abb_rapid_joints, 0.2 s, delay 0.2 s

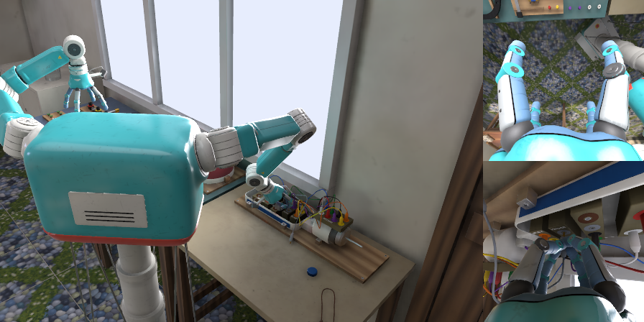R joints 70 61 -122 102 -139 69 -70, 387 -496 82, 20 -61 -76, 86 -27 44, 2, tips 0 -2 120, 6 0 122, 0 14 120, -13 0 120. L joints 78 62 -41 108 -77 115 -24, 406 259 474, 1 0 -100, 0 -100 0, 126, tips 0 73 123, 73 0 123, 0 -73 123, -73 0 123. Torso joints 573. Base. Camera -930 -368 1046, 86 4 -50, 5 -100 2
T_ROB_R: MoveAbsJ [70.2,61.1,-122.4,102.5,-138.5,69.4,-69.9], vmax, fine, tool0;
T_ROB_R: g_MoveTo 2.0;
T_ROB_R: Set_thumb [0.0,-1.8,119.7];
T_ROB_R: Set_index [6.0,0.0,122.4];
T_ROB_R: Set_middle [0.0,13.6,120.2];
T_ROB_R: Set_ring [-12.7,0.0,120.2];
T_ROB_L: MoveAbsJ [77.9,62.2,-41.4,108.4,-76.9,114.8,-24.0], vmax, fine, tool0;
T_ROB_L: g_MoveTo 126.1;
T_ROB_L: Set_thumb [0.0,72.7,123.1];
T_ROB_L: Set_index [72.8,0.0,123.1];
T_ROB_L: Set_middle [0.0,-72.8,123.1];
T_ROB_L: Set_ring [-72.8,0.0,123.1];
Set_torso [573.2];
Set_base [0.0,0.0,0.0];

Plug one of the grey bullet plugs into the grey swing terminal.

T_ROB_R: MoveAbsJ [69.6,60.6,-122.3,101.7,-138.6,68.8,-69.8], vmax, fine, tool0;
T_ROB_R: g_MoveTo 0.0;
T_ROB_R: Set_thumb [0.0,23.4,95.7];
T_ROB_R: Set_index [-33.0,0.0,77.4];
T_ROB_R: Set_middle [0.0,-22.4,86.2];
T_ROB_R: Set_ring [23.3,0.0,86.2];
T_ROB_L: MoveAbsJ [77.9,62.2,-41.4,108.4,-77.0,114.8,-24.0], vmax, fine, tool0;
